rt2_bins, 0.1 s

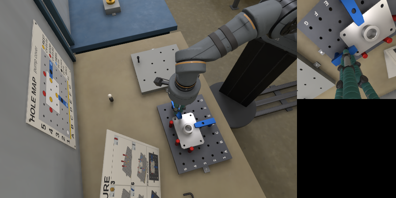R 630 -175 943, 0 0 -100, 50 86 0, 12. Base. Camera 923 -52 1606, -34 -33 -88, -64 77 -4

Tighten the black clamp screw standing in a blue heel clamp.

0 128 128 128 128 128 128 255 128 128 128
